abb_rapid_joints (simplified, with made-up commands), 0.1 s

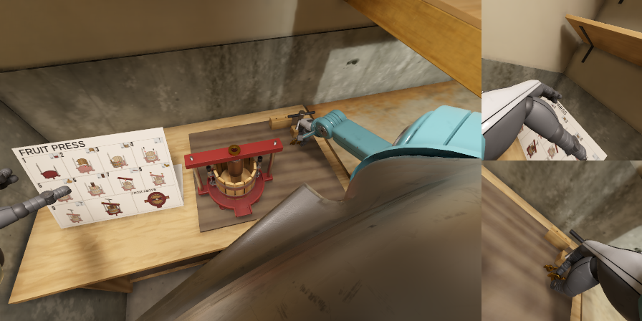R joints -15 43 12 83 28 -43 30, 345 -579 92, 0 0 -100, 83 -56 0, 5, tips 15 32 125, 16 60 126, 6 44 67. L joints -1 14 -14 143 4 -61 89, 432 120 419, 55 -77 -32, -81 -59 1, 96, tips 15 12 123, 21 -106 124, 4 -106 125. Torso joints 485. Base. Head -39 55. Camera 79 -46 731, 44 -36 -82, -63 -77 0
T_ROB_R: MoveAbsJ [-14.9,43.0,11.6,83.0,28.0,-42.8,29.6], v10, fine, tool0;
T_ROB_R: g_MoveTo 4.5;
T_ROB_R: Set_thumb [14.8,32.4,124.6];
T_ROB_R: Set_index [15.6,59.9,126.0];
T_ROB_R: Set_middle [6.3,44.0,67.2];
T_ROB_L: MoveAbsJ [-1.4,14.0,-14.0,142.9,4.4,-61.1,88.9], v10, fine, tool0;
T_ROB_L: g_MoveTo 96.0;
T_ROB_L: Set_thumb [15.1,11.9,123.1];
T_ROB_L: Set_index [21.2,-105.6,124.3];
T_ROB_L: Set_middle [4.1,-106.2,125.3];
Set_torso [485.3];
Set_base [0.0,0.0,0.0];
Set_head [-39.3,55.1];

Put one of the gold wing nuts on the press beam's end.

T_ROB_R: MoveAbsJ [-17.4,45.9,12.6,93.5,30.3,-49.1,29.7], v500, fine, tool0;
T_ROB_R: g_MoveTo 0.0;
T_ROB_R: Set_thumb [15.8,43.6,121.2];
T_ROB_R: Set_index [17.3,48.7,122.6];
T_ROB_R: Set_middle [6.3,43.9,64.8];
Set_base [-0.1,-0.1,0.0];
Set_head [-39.2,55.0];
